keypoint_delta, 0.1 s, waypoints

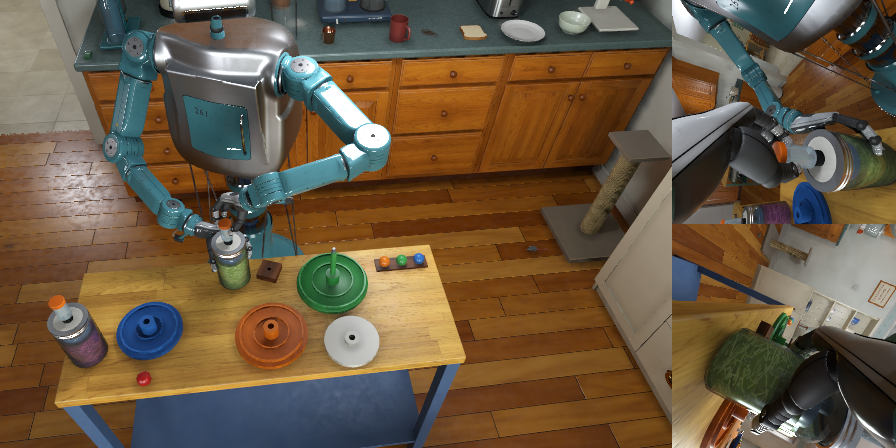R -260 1192 917, 46 38 -80, 87 -1 50, 89, tips 15 -7 124, 21 97 126, 4 97 126. L -256 1043 914, -32 91 -25, 71 6 -70, 24, tips 15 -28 124, 23 -67 125, 5 -67 125. Base. Camera 1272, 2 75 67, 100 -3 0

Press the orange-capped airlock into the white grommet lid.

R501501500511497507485499491t497522503i499480501m501491500 L501507499490499512511501492t505464484i498525490m500513495 B500500500
